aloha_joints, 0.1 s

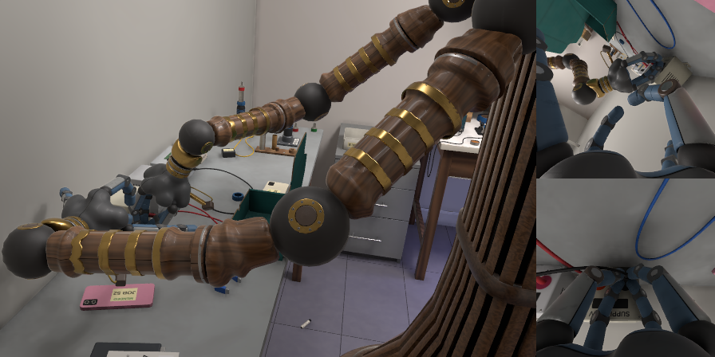R joints 15 45 -77 80 19 -77 16, 776 62 848, 49 1 -87, 61 72 34, 8, tips 0 -15 179, 16 -1 179, 3 13 177, -11 -5 177. L joints 47 50 -65 53 119 -94 -105, 727 233 986, -9 -97 -24, 12 23 -97, 17, tips 0 19 163, 146 0 157, 0 -18 163, -146 0 158. Torso joints 441. Base. Camera 329 1040 1465, 13 -90 -42, -98 -17 5
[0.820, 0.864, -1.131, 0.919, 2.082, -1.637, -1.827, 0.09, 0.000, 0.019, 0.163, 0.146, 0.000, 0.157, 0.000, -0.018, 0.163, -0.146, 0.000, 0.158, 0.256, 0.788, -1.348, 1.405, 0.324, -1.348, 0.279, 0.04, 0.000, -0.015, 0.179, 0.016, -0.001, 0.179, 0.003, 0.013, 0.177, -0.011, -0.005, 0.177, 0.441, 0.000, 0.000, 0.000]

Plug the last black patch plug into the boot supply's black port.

[0.816, 0.867, -1.130, 0.913, 2.083, -1.638, -1.828, 0.09, 0.000, 0.019, 0.163, 0.146, 0.000, 0.157, 0.000, -0.019, 0.163, -0.146, 0.000, 0.158, 0.248, 0.797, -1.338, 1.377, 0.327, -1.331, 0.272, 0.00, 0.000, 0.016, 0.157, -0.027, 0.000, 0.144, 0.000, -0.026, 0.145, 0.027, 0.000, 0.145, 0.441, 0.000, 0.000, 0.000]
